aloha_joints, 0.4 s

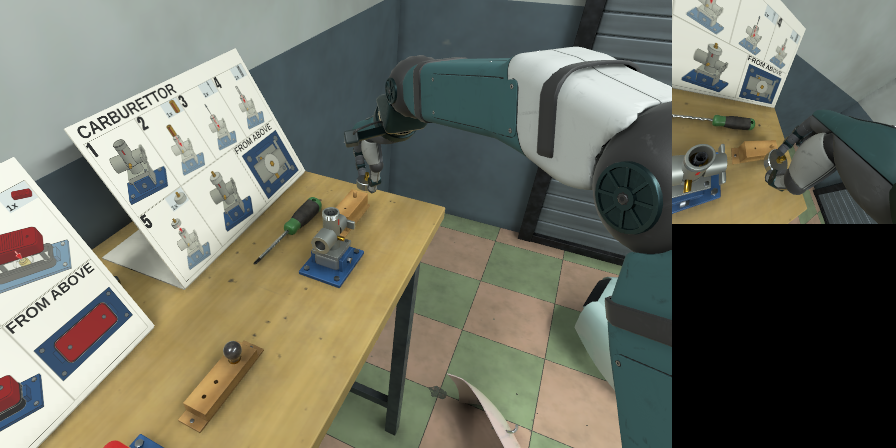R joints -3 22 85 33 0, 693 53 136, 5 0 -100, 100 6 5, 17, tips 15 24 124, 16 68 125, 7 44 66. Torso joints 469. Base. Camera 50 264 549, 77 -19 -60, -24 -97 -1
[-0.059, 0.380, 1.482, 0.583, 0.000, 0.18, 0.015, 0.024, 0.124, 0.016, 0.068, 0.125, 0.007, 0.044, 0.066, 0.469, 0.000, 0.000, 0.000]

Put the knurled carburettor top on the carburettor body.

[-0.178, 0.279, 1.620, 0.551, 0.001, 0.02, 0.016, 0.038, 0.120, 0.018, 0.054, 0.122, 0.007, 0.045, 0.063, 0.469, 0.000, 0.000, 0.000]
